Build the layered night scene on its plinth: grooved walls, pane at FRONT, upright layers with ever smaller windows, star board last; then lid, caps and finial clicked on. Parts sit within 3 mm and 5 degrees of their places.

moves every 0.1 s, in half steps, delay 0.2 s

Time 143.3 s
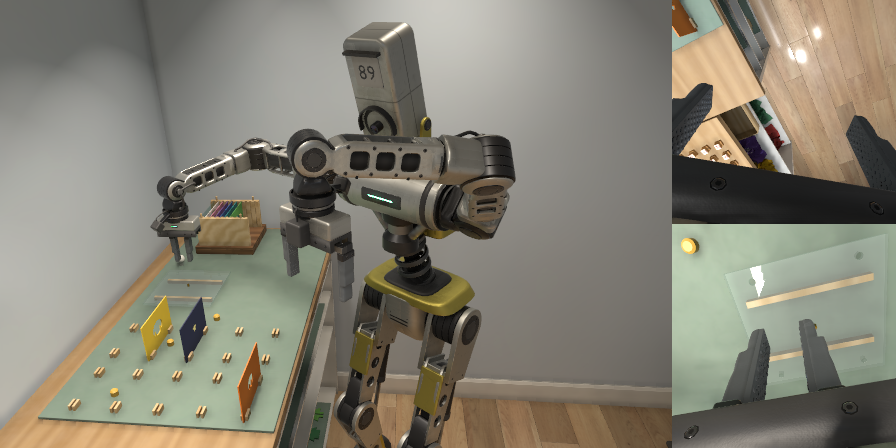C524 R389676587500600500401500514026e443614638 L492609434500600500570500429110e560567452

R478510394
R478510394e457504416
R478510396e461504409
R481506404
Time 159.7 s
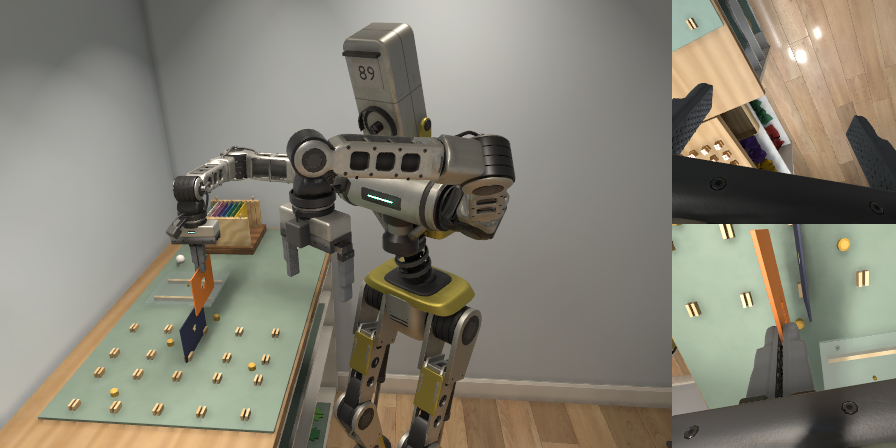C524 R412661549500600497400500509002e431614620 L492609434500600500570500429110e560567452

R465490601500498500500
R466490604498498501500
R470488603
R472488603500498500500
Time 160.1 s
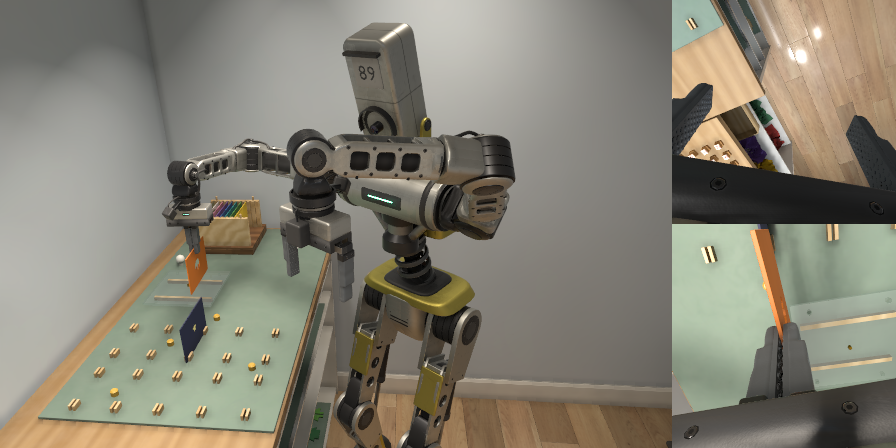C524 R404658570500600496400500507002e440613634 L492609434500600500570500429110e560567452

R473490602e539504537
R476488604500498500500e538506533
R478488605500496500500e535506532
R481488607e532502527
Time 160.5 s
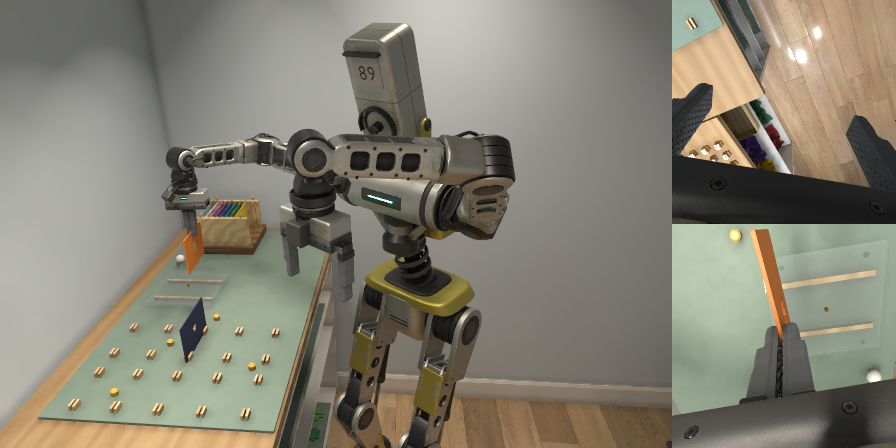C524 R398656592500600495400500506002e450613644 L492609434500600500570500429110e560568452

R483490606500498500500e530502521
R485488606e526502518
R487488607498498501500
R489488606
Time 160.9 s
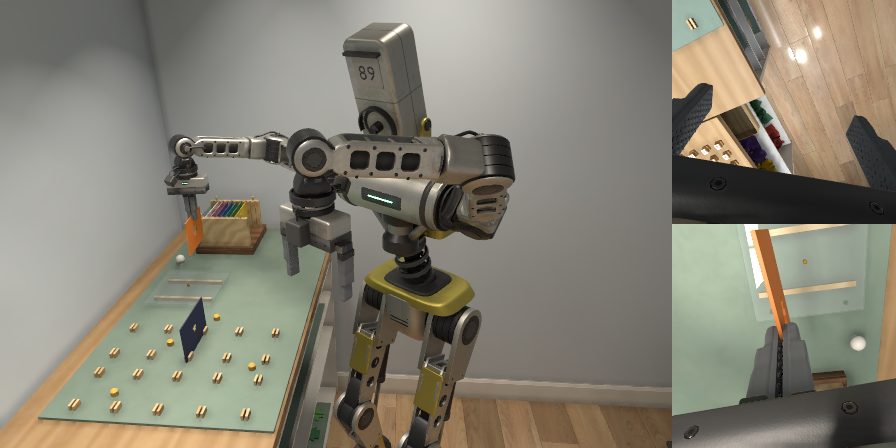C524 R394653615500600494400501504002e457613649 L492608434500600500570500429110e560567452

R491488606500498500500
R493488605
R494490595501498502500
R495492582
